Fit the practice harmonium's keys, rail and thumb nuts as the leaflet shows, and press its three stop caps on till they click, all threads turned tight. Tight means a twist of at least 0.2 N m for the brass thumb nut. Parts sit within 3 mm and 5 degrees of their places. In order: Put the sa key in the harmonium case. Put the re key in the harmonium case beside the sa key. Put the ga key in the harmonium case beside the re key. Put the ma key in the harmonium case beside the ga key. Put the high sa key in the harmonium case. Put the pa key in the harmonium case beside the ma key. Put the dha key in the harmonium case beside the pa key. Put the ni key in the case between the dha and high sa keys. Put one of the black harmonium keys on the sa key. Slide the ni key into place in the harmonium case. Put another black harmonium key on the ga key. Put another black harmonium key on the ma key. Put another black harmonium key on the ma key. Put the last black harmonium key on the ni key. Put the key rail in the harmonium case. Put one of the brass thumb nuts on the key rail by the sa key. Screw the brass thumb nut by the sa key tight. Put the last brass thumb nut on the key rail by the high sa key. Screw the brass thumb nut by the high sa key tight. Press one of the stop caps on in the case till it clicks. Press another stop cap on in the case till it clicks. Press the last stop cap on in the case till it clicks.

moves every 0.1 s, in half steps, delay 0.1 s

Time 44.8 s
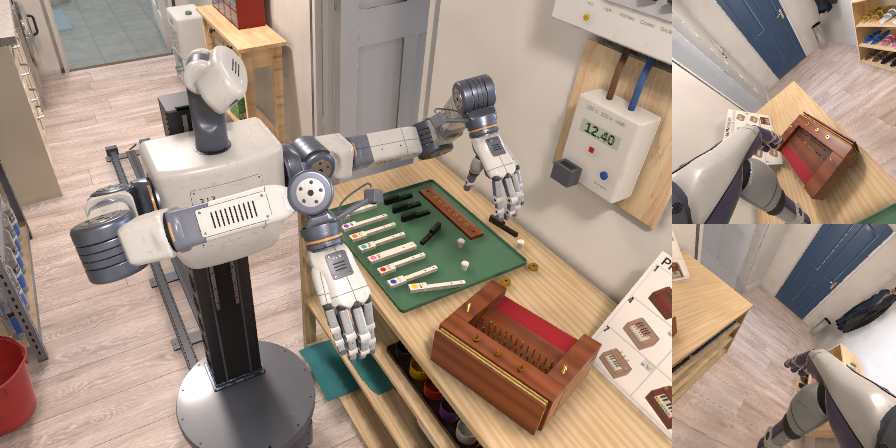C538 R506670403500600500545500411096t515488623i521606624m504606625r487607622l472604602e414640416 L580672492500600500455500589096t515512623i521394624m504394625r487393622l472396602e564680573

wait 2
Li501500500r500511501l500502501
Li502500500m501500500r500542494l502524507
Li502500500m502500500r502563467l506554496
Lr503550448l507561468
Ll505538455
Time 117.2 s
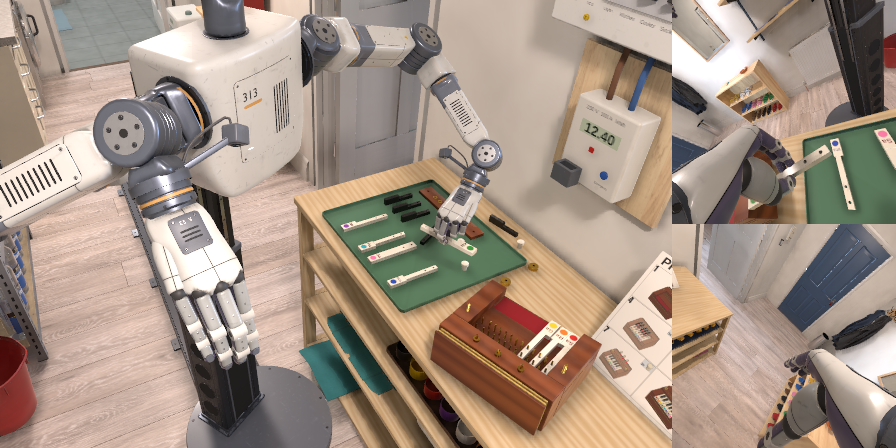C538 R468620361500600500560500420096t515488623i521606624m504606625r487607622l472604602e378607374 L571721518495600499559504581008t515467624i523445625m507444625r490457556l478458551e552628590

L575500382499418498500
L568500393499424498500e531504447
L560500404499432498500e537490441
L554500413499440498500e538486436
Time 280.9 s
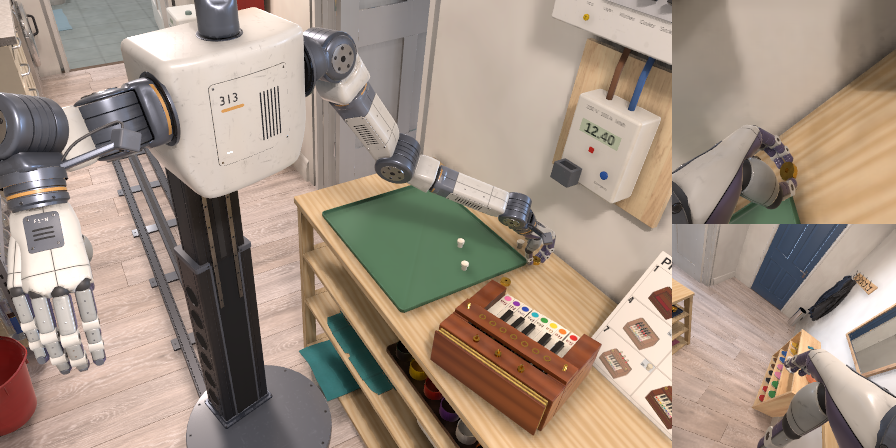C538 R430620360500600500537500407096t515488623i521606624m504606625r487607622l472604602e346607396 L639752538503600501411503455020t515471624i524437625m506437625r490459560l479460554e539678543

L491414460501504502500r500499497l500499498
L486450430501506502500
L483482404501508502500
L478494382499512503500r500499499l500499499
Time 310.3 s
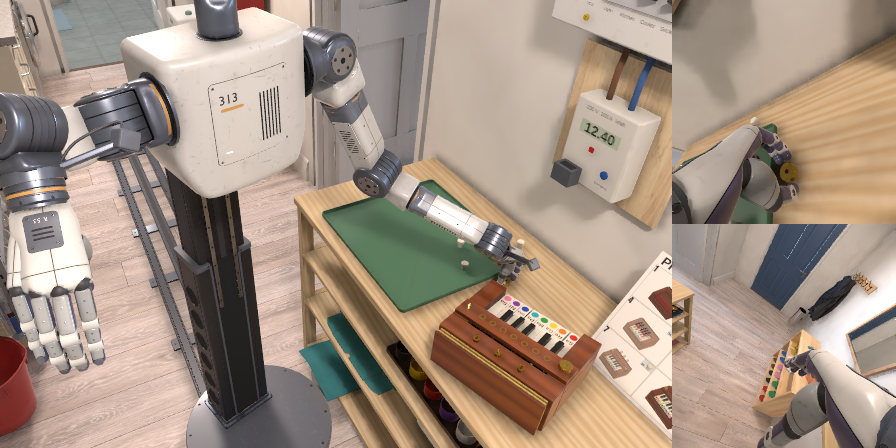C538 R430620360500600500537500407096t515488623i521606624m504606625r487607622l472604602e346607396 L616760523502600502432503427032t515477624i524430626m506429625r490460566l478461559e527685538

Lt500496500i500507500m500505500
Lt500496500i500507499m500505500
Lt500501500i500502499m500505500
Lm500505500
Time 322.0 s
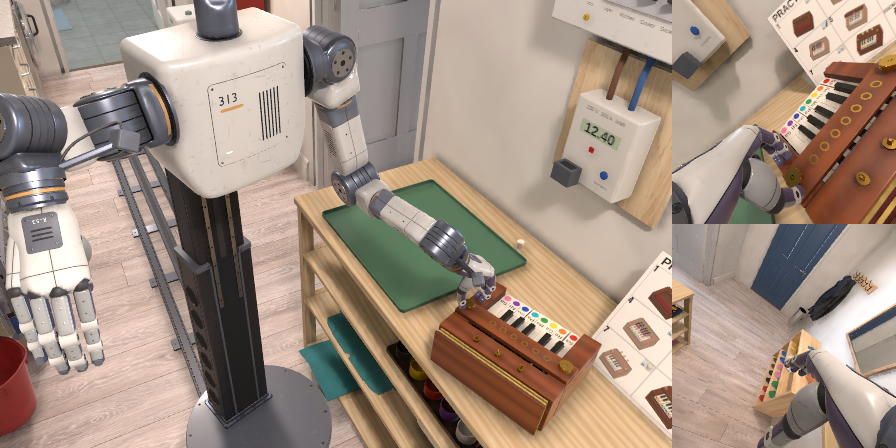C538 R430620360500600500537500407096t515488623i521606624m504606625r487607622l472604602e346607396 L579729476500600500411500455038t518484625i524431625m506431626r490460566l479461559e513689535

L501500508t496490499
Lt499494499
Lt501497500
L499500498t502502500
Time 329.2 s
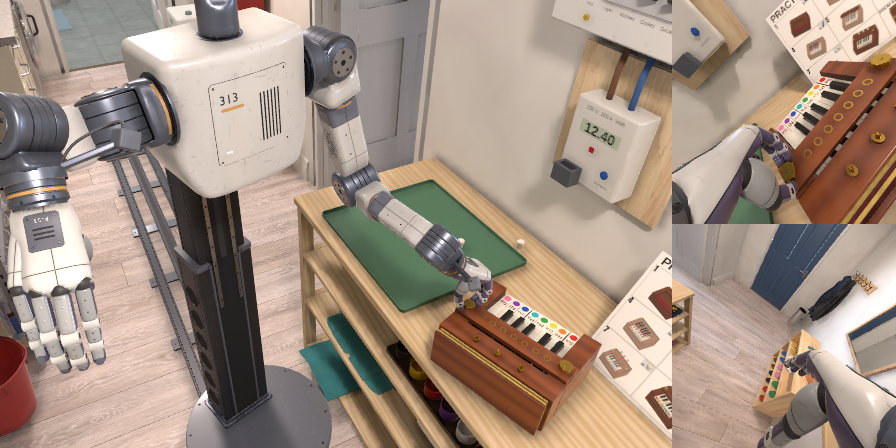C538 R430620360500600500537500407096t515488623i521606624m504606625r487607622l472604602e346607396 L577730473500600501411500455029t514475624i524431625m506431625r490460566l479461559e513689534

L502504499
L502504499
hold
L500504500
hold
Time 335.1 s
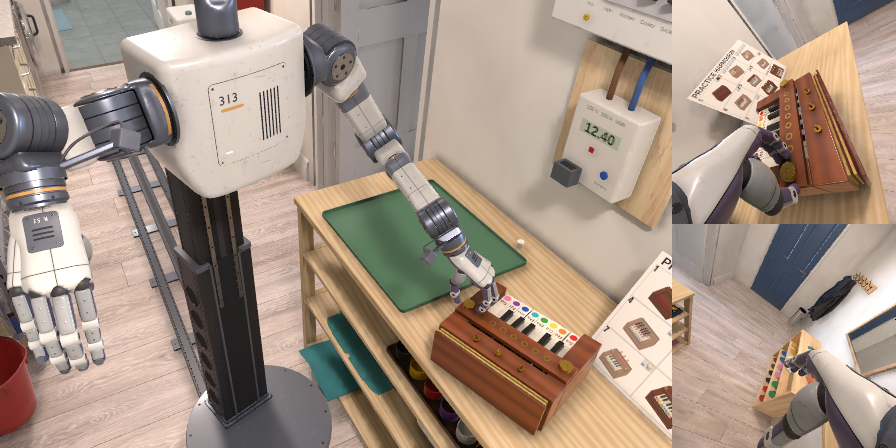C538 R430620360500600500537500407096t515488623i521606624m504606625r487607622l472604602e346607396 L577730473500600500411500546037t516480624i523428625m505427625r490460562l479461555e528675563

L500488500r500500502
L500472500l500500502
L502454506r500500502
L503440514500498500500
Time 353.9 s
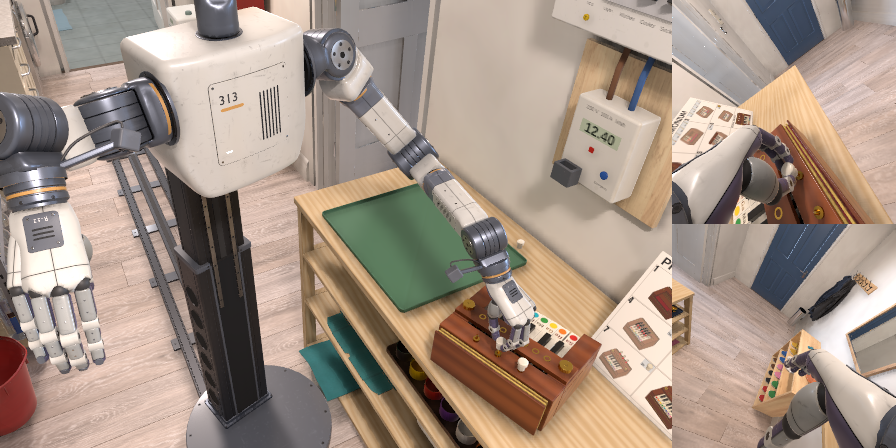C538 R430620360500600500537500407096t515488623i521606624m504606625r487607622l472604602e346607396 L587725441500600500440500580012t515467624i524439625m507440625r490458556l478458551e547673540

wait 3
L500502500
L501504502
L499508503
L500508500t504482494i498512496r500499499
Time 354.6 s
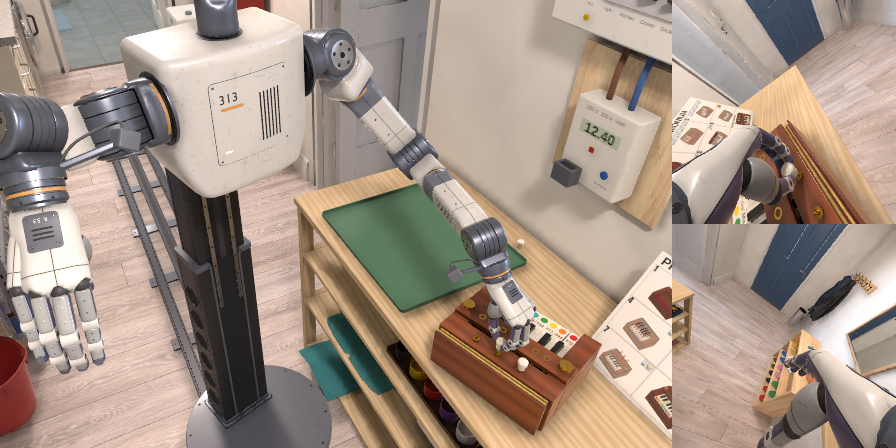C538 R430620360500600500537500407096t515488623i521606624m504606625r487607622l472604602e346607396 L587725441500600500440500580012t515467624i524439625m507440625r490458556l478458551e547673540

L500510500
L500510500
L500512500
L500512500
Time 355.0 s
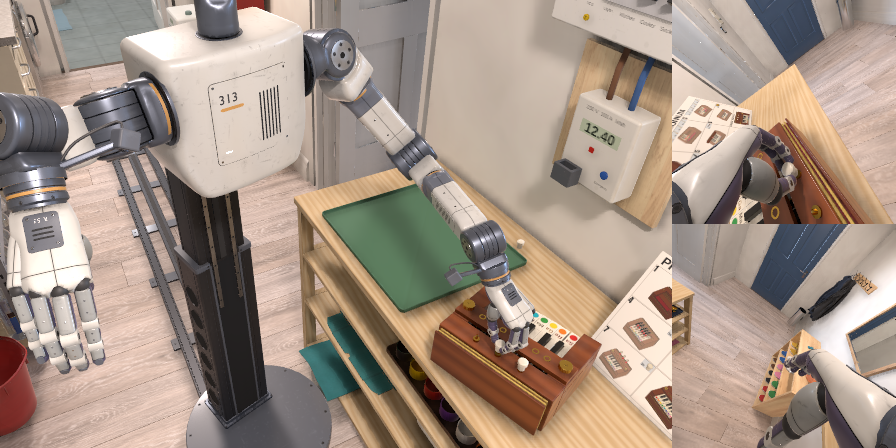C538 R430620360500600500537500407096t515488623i521606624m504606625r487607622l472604602e346607396 L587727441500600500440500580012t516467624i525439625m507441624r490457556l478458551e547673540

L500512500
L500510500
L500506500
Lm499505498
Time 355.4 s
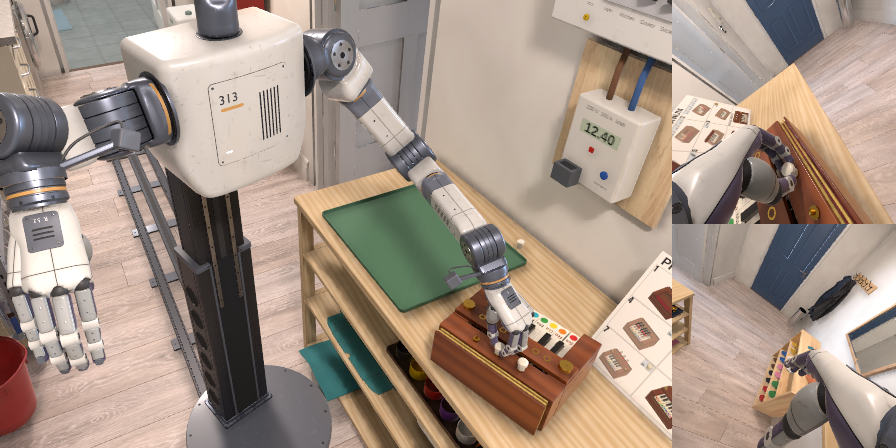C538 R430620360500600500537500407096t515488623i521606624m504606625r487607622l472604602e346607396 L587729441500600500440500580012t516467624i525439625m507441624r490457556l478458551e546674539

hold
hold
L500504500
L500508500
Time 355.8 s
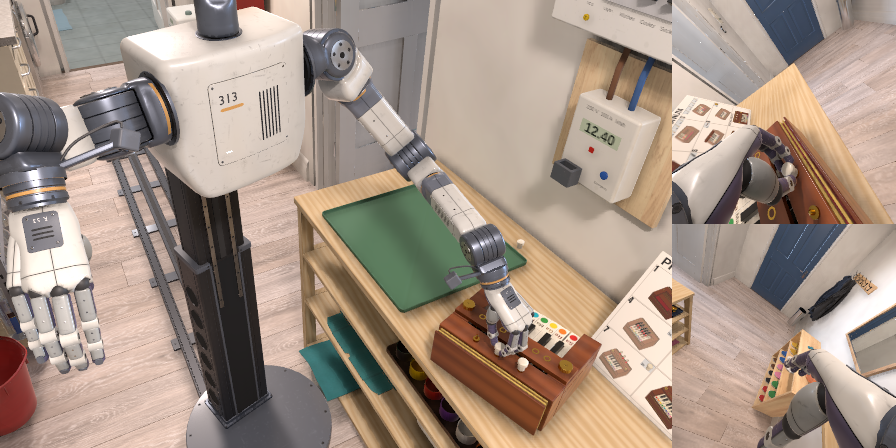C538 R430620360500600500537500407096t515488623i521606624m504606625r487607622l472604602e346607396 L587729441500600500440500580012t515467624i525439625m506441624r490457556l478458551e546674539

L500510500
L498512501
L498514501
L500518500
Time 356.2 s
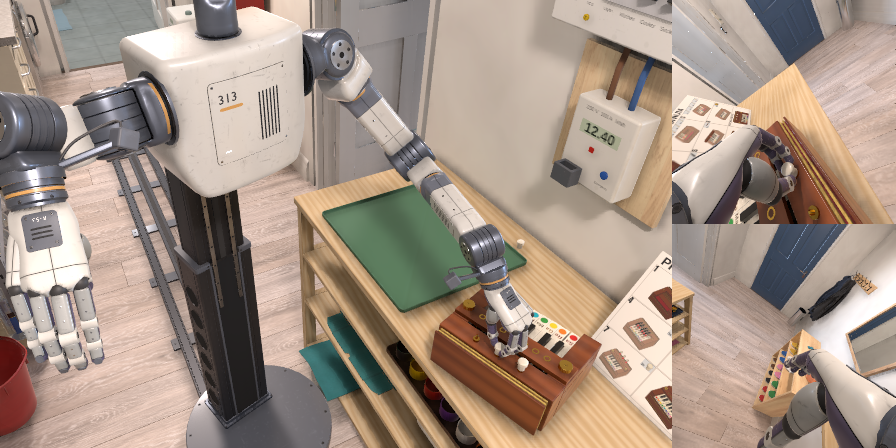C538 R429620360500600500537500407096t515488623i521606624m504606625r487607622l472604602e346607396 L587729441500600499440501580012t515467624i525439625m506441624r490457556l478458551e546674539

hold
hold
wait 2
L498512501t502490497i498506498m500502499
L498510501t500499500i500500501m500500501
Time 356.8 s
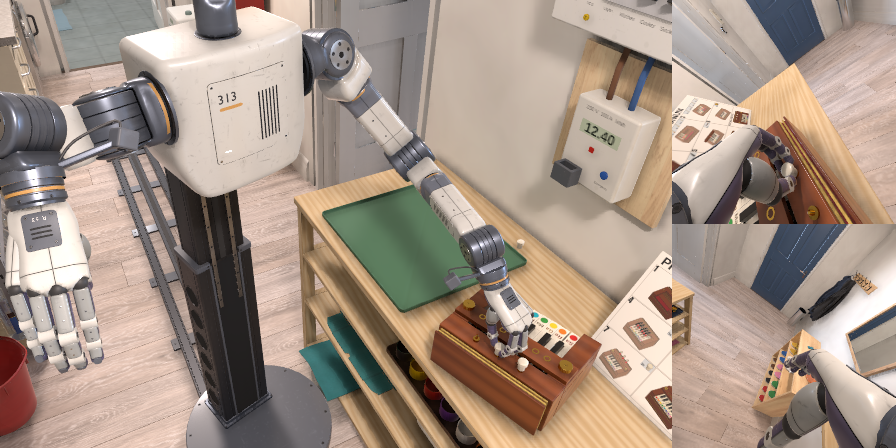C538 R429620360500600500537500407096t515488623i521606624m504606625r487607622l472604602e346607396 L587730441500600499440501580012t515467624i524439625m506441624r490457556l478458551e546674539

Lt500502500i500498500m500498500
L500506500t500504500i500496500m500496500
L499486498t500507500i500493499m500493500r500501502l500501501
L500462500t500506500i500494500r500502506l500500503
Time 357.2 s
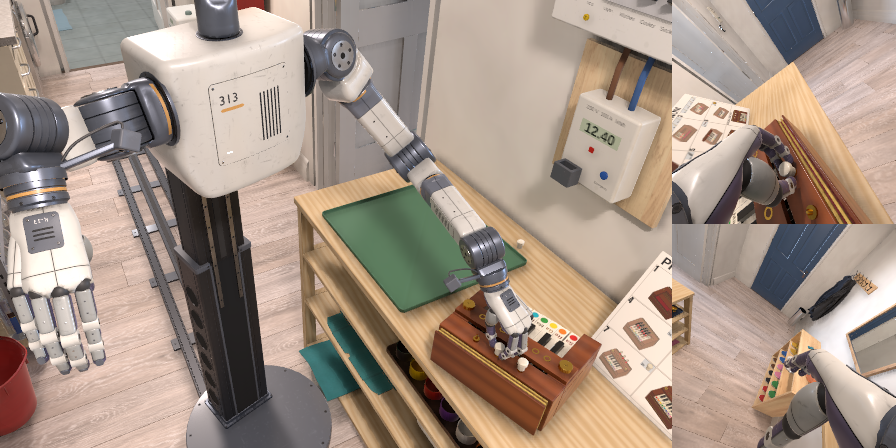C538 R430620360500600500537500407096t515488623i521606624m504606625r487607622l472604602e346607396 L587731441500600500440500580018t515470624i524436625m506438624r490457556l478458551e546674539

L504446509500496500500i500497500m500495501r500501504l500501504
L511440524500490500500r500501503
L521458550500480500500r500501505l501502504
L532482578502468499500m501500500
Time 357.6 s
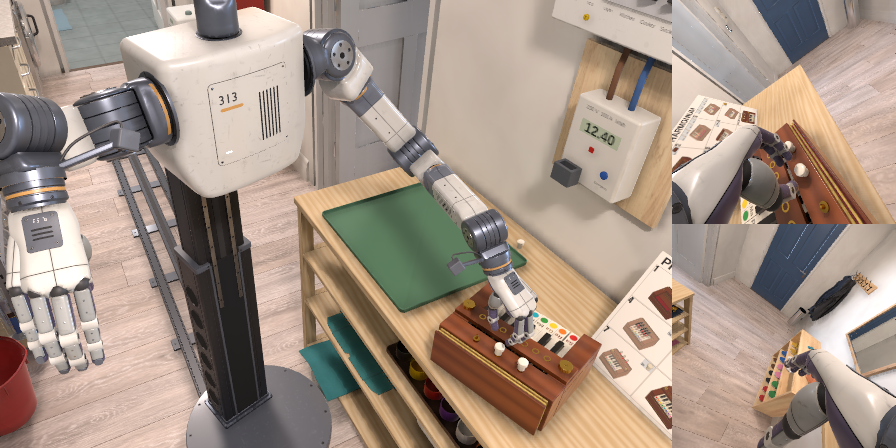C538 R430620360500600500537500407096t515488623i521606624m504606625r487607622l472604602e346607396 L588720444500600500436500577028t515475624i524432625m506432625r490459561l478459555e547672542

L543496606502456499500r500500504l501501503e486486570
L550498624499448498500e482482577
L554500631499446498500l500500501
L555504633500444500500l500500501
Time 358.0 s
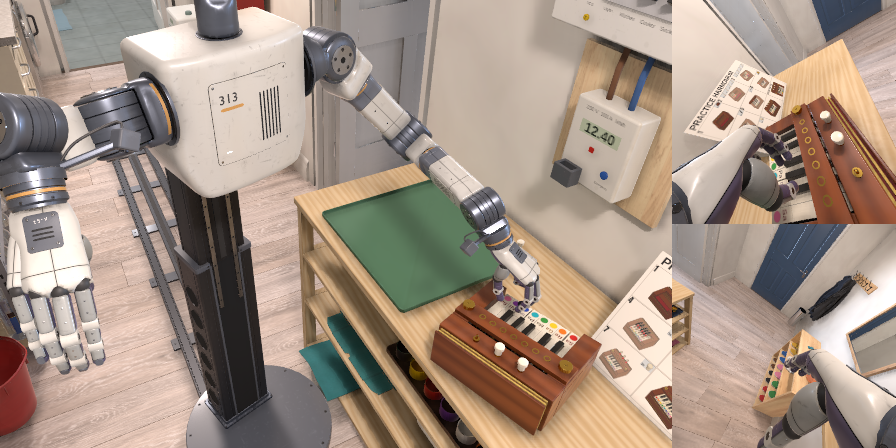C538 R430620360500600500537500407096t515488623i521606624m504606625r487607622l472604602e346607396 L597719467501600500415501553028t515475624i524432625m507432625r490460566l479461559e545669555

L555512633502444499500
L554522636502444499500
L555536638502442499500
L557546637502442499500
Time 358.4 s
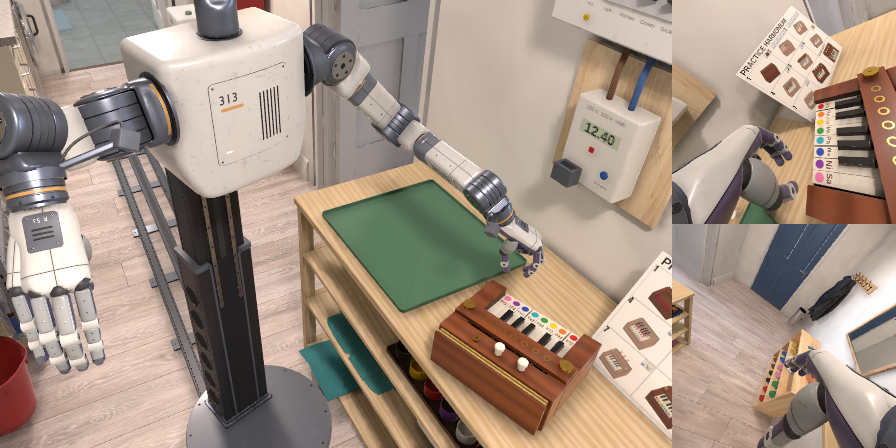C538 R430620360500600500537500407096t515488623i521606624m504606625r487607622l472604602e346607396 L609721495501600500401501516028t515475624i524432625m507432625r490460566l478461559e539666567

L557558637502442499500e474510510
L557564637501444497500e483512500
L555568638501444497500e489516489
L554568636502442499500e500516477
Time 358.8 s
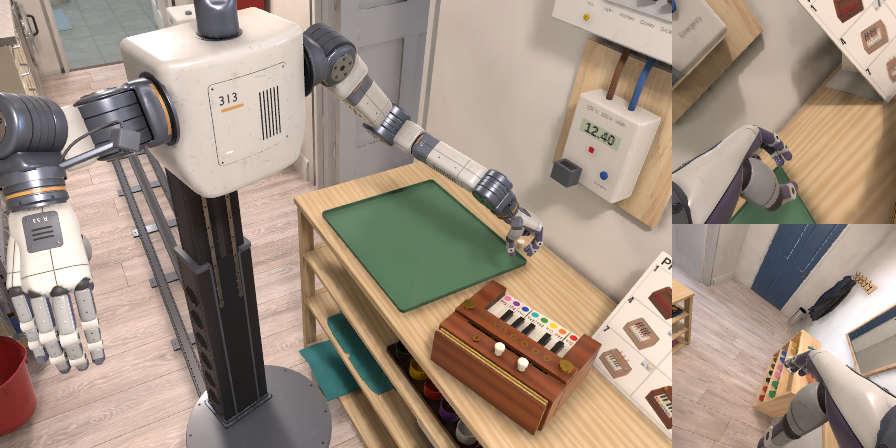C538 R430620360500600500537500407096t515488623i521606624m504606625r487607622l472604602e346607396 L620733523502600501403502475028t515475624i524432625m507432625r490460566l478461560e534668571

L553564632502444499500
L552560630502446499500
L545550613502452499500
L539538592502460499500
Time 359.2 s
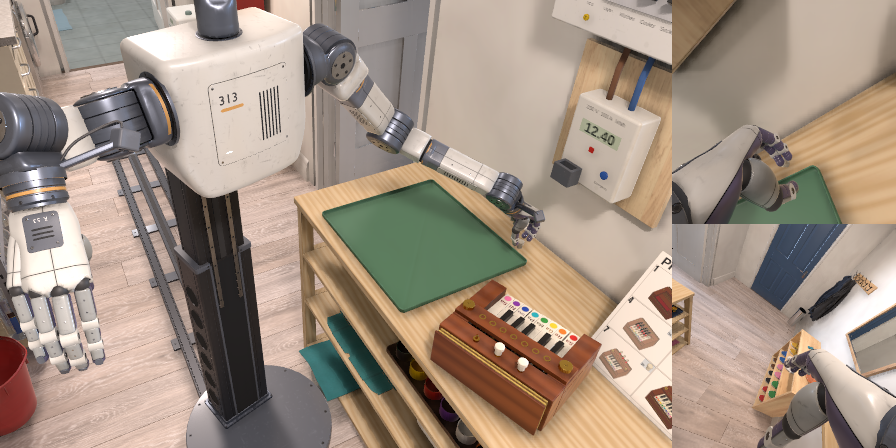C538 R430620360500600500537500407096t515488623i521606624m504606625r487607622l472604602e346607396 L631745551501600502420502440028t515475624i524432625m507432625r490460566l478461560e535670565

L525524561502472499500
L515512533502484499500
L507506512
L501502504
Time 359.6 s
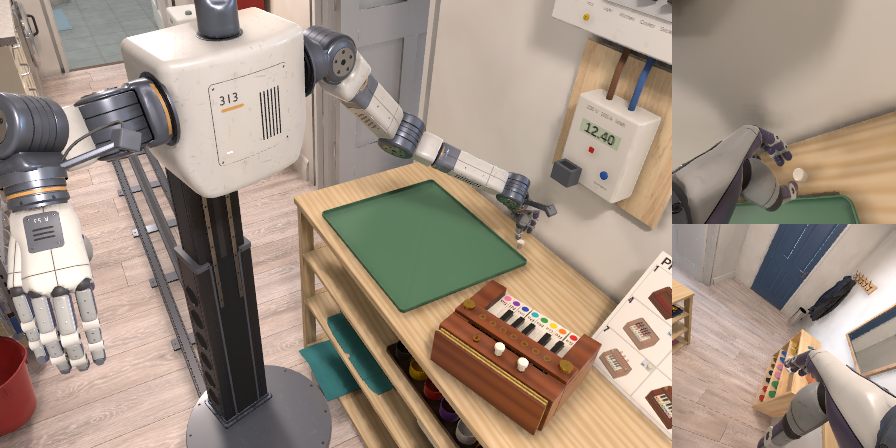C538 R430620360500600500537500407096t515488623i521606624m504606625r487607622l472604602e346607396 L636750562501600502432502427028t515475624i524432625m507432625r490460566l478461560e542670558

hold
hold
hold
L501514497499480498500t500503500i499497500m500497500
L501528497499462498500
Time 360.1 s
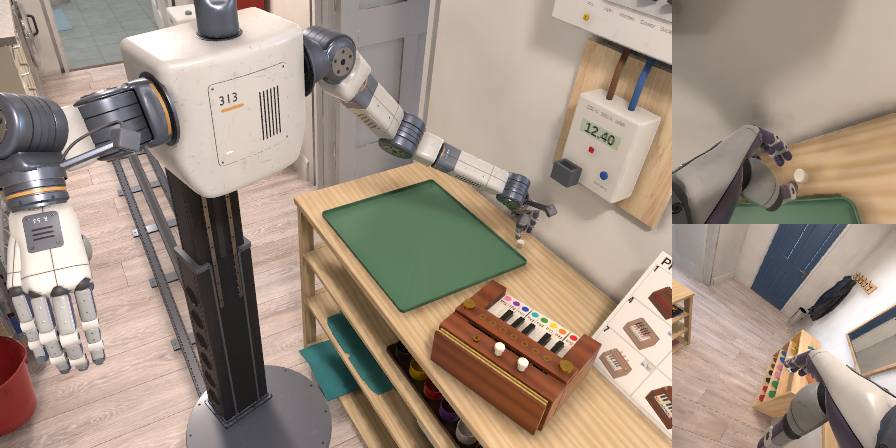C538 R430620360500600500537500407096t515488623i521606624m504606625r487607622l472604602e346607396 L636750562501600503432503427028t515475624i524432625m507432625r490460566l478461560e542670558

L502534495499462498500
L501530497500472500500i500499500
L502526499500484500500
L500520500
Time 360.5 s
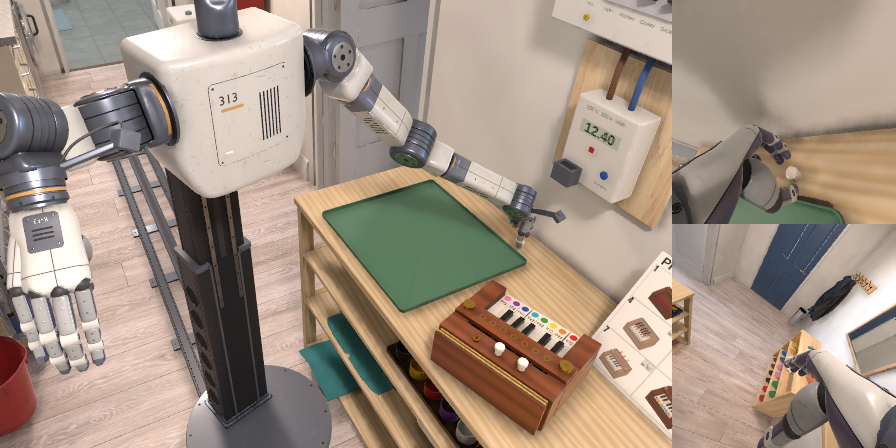C538 R430620360500600500537500407096t515488623i521606624m504606625r487607622l472604602e346607396 L636756562502600502451503413034t514478624i523429625m507429625r490460566l478461560e549670546

L498512501
hold
hold
hold
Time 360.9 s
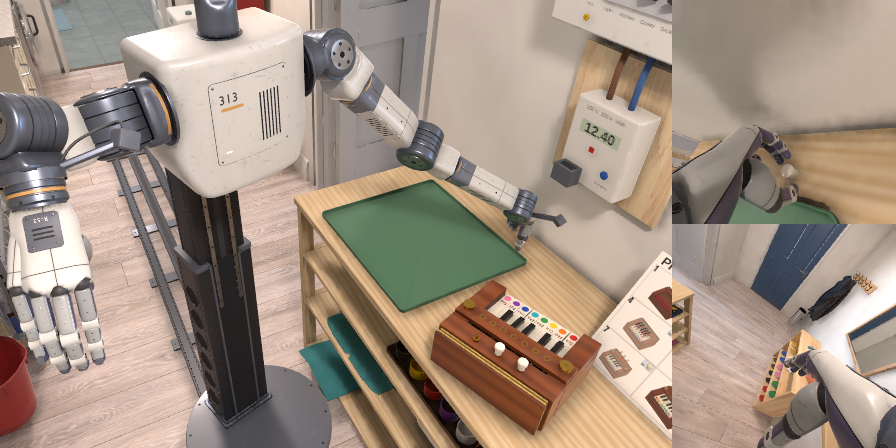C538 R430620360500600500537500407096t515488623i521606624m504606625r487607622l472604602e346607396 L636758562502600502453503412034t515478624i523429625m507429625r490460566l478461560e551669542

Lt500495500i500505500m500505500
hold
Lt500495500i500505500m500505500
Lt500496500i500505500m500505500
Lt500496500i500505500m500505500
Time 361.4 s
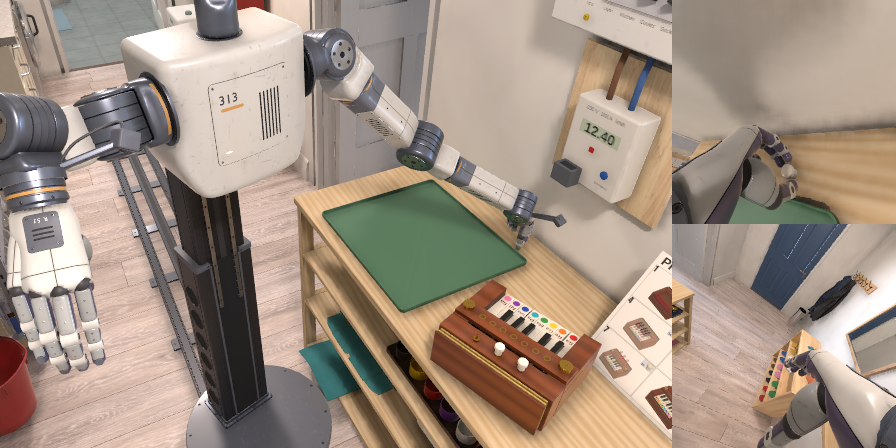C538 R430620360500600500537500407096t515488623i521606624m504606625r487607622l472604602e346607396 L636759562502600502453503412024t515473624i523434625m507434625r490460566l478461560e551669542

Lt500496500i500505500m500505500
Lt500496500i500505500m500505500
Lt501500500i500505500m500506500
Lt501496499i500502499m499502499
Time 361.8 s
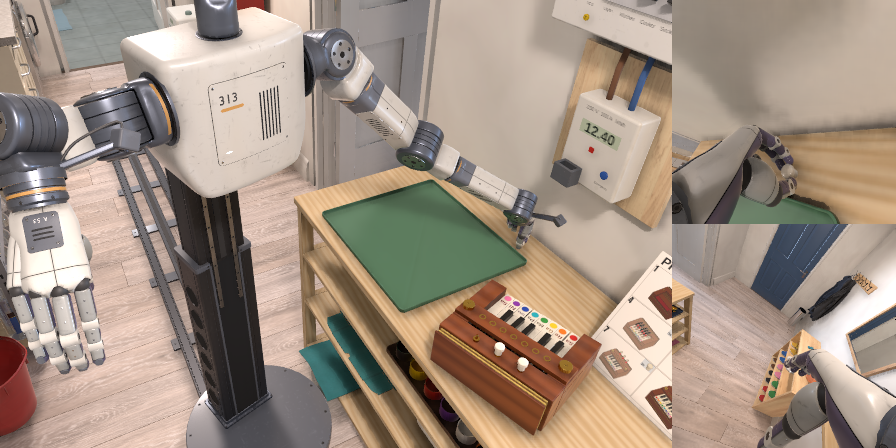C538 R430620360500600500537500407096t515488623i521606624m504606625r487607622l472604602e346607396 L636758562502600502453503412016t515470625i524439626m507440626r490460566l478461560e551669542

Lt501488496i499504498m499504497r500500498l500500498
Lt501480493i499506497m499506496r500500497l501500497
Lt501481493i499508497m500507496
L500494500t501483494m500508496r500500497l501499497
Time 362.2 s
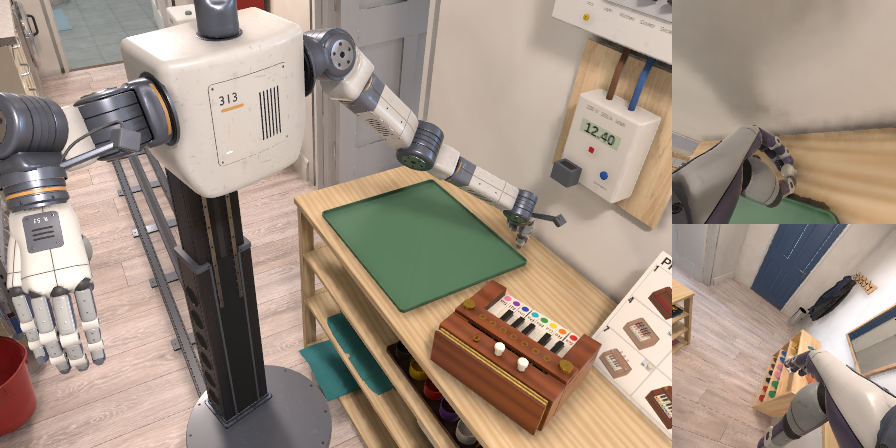C538 R430620360500600500537500407096t515488623i521606624m504606625r487607622l472604602e346607396 L636759562502600502453503412013t515467624i524440625m506440625r490460564l479461557e551669542

L500484500t501484495i498509497r500500497
L500462500l500500498
L495432498r500500497l500500498
L485408493
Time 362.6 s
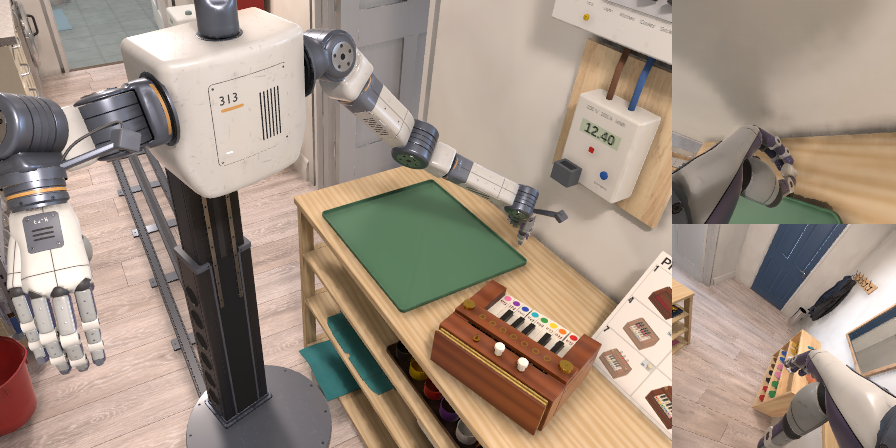C538 R430620360500600500537500407096t515488623i521606624m504606625r487607622l472604602e346607396 L636753562502600502453503412012t515468624i524440625m506440625r490460561l479460555e549670546

L471400485r500499497l500499498e456500575
L455416477
L439444470499500503500
L426466464r500499499l500499499
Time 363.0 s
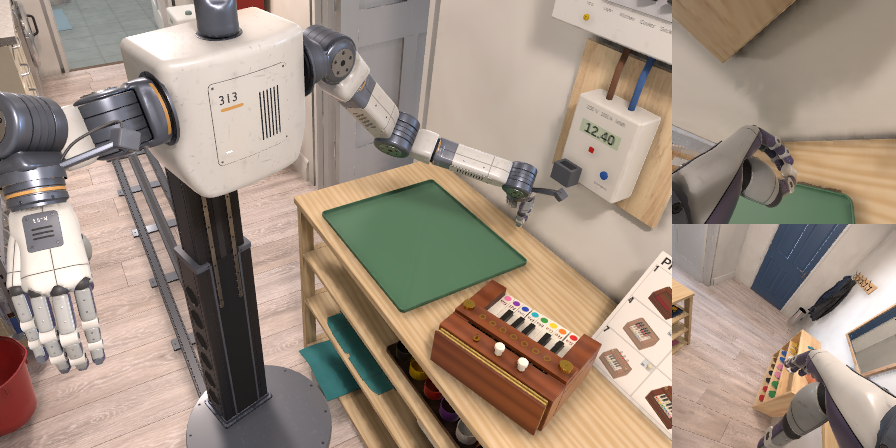C538 R430620360500600500537500407096t515488623i521606624m504606625r487607622l472604602e346607396 L629735558502600503453503412012t515468624i524440625m506440625r490459557l478459552e539671560

L420472458497500503500
L418452459
L420414460r499499499e460500535
L431392464e474492532
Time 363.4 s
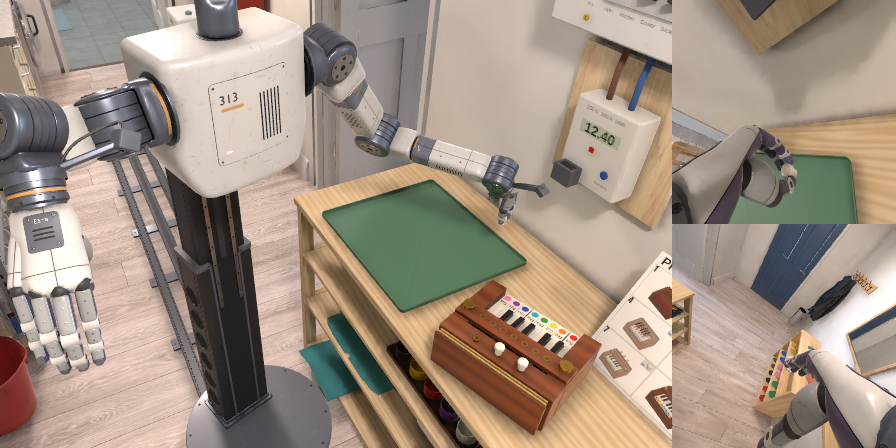C538 R430620360500600500537500407096t515488623i521606624m504606625r487607622l472604602e346607396 L612726550501600501453502412012t515468624i524440625m506440625r490458557l478458551e528674566

L444400470499500503500e487490522
L461428481
L478454487499500503500
L489478494
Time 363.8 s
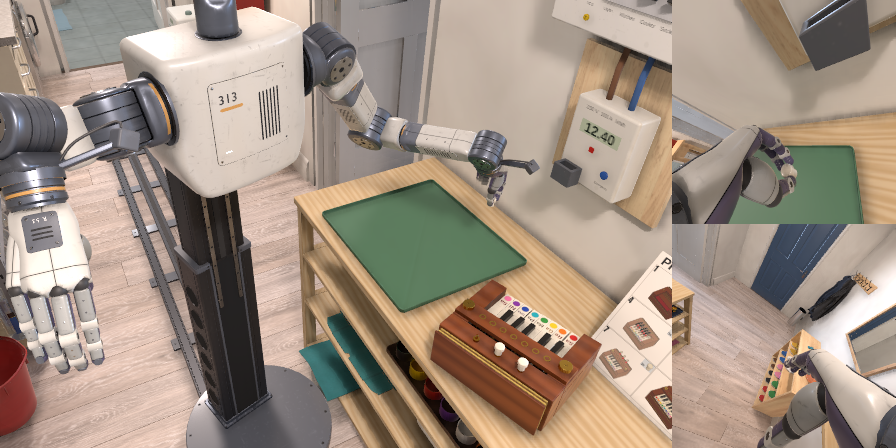C538 R430620360500600500537500407096t515488623i521606624m504606625r487607622l472604602e346607396 L602707545501600501453501412012t515468624i524440625m506440625r490458556l478458551e524672572

hold
hold
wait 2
L502502493
L502504482500502500500
